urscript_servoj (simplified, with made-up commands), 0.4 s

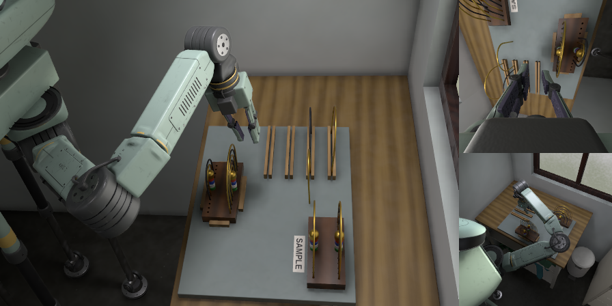R joints 34 108 -67 118 -76 96 -20, 610 208 213, 22 7 -97, -92 -31 -23, 24. Torso joints 556. Base. Camera 1046 -574 1126, -36 57 -74, 90 43 -10
servoj([0.5879, 1.8764, -1.1725, 2.0539, -1.3286, 1.6819, -0.3568])
rq_move(204)
set_torso([0.556])
set_base([0.000, 0.000, 0.0000])

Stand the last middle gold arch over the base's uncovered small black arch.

servoj([0.4576, 1.8453, -1.3054, 1.7960, -1.4475, 1.6368, -0.5255])
